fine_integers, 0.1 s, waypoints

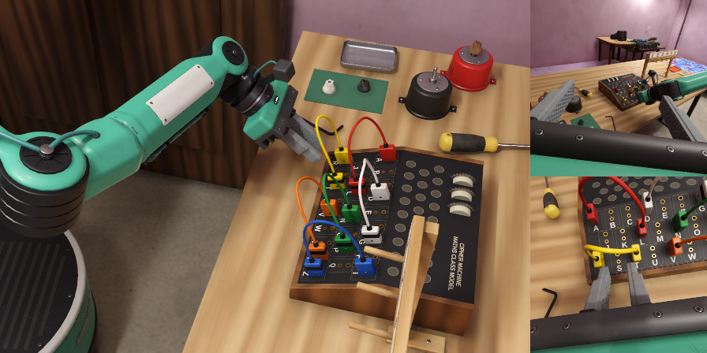R 774 -79 85, 75 -15 -64, -19 -98 0, 22. L 576 319 366, 66 -75 -7, -75 -65 -6, 110. Camera 722 -958 925, -2 69 -72, 100 5 2
77384,-7893,8505,27552,-2669,12943,2220,57569,31877,36569,17759,-8760,17051,11000

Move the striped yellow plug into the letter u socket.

77790,-10819,7701,27601,-2708,12905,2220,57651,31899,36536,17768,-8770,17057,11000
